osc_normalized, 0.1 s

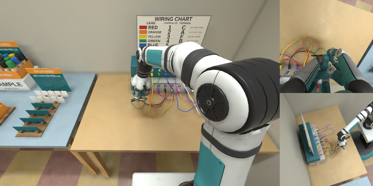R 513 190 1033, -6 12 -99, 67 74 4, 16, tips 0 25 105, 15 -4 148, 4 11 148, 4 -11 124, 24 10 79. Base. Head 0 45. Camera 23 188 1557, 71 0 -71, 0 -100 0

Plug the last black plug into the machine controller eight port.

[0.006, -0.003, 0.006, 0.007, 0.000, -0.142, 0.74, 0.000, 0.000, 0.000, 0.000, 0.000, 0.000, 0.000, 0.000, 0.000, 0.000, 0.000, 0.000, 0.000, 0.000, 0.000, 0.000, 0.000, 0.000, 0.000, 0.000]
